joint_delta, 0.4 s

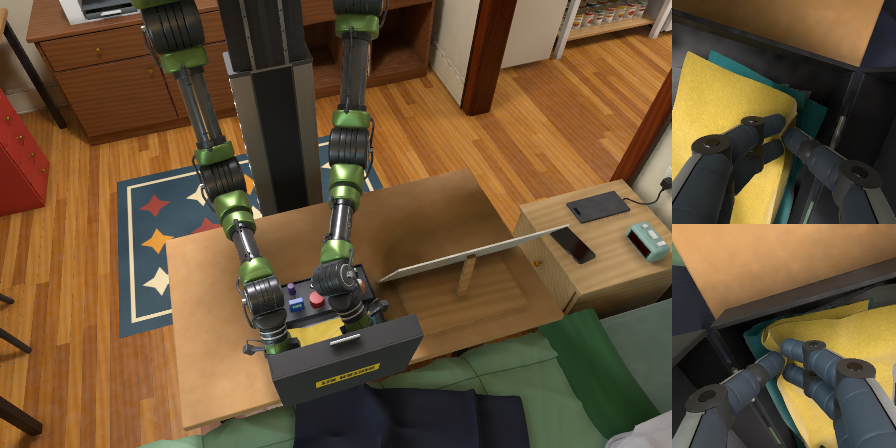R joints -5 27 64 -4 -51 -159, 714 -146 43, 1 17 -99, -98 18 2, 0, tips 0 -9 147, 12 6 147, -12 5 147. L joints -23 38 46 -35 -57 -136, 711 39 45, -1 17 -99, 98 20 2, 0, tips 0 8 147, 12 -7 148, -12 -6 148. Torso joints 674. Base. Camera 1240 -145 1198, -62 15 -77, 28 96 -4

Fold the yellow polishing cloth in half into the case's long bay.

R501536442501504499500t500516493i500489495m500489495 L500508480481520519500t500485493i500513495m500512495 B500500500
